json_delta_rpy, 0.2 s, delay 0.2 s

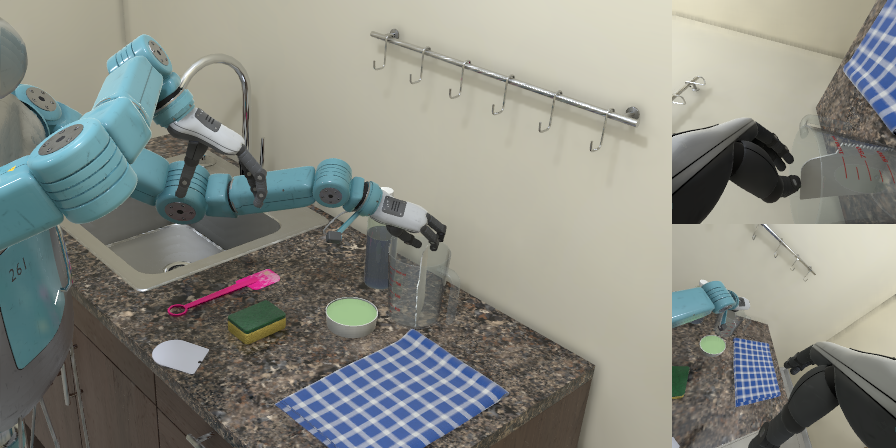R 405 60 375, 0 0 -100, 100 0 0, 96, tips 15 -12 123, 21 106 124, 4 106 125. L 737 340 159, 45 45 -77, -88 39 -29, 18, tips 15 -30 124, 21 -63 126, 4 -63 125. Camera 639 -1095 950, -4 88 -47, 100 7 4

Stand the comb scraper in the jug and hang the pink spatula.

{"left": {"position": {"x": -0.1, "y": 0.2, "z": 15.0}}}
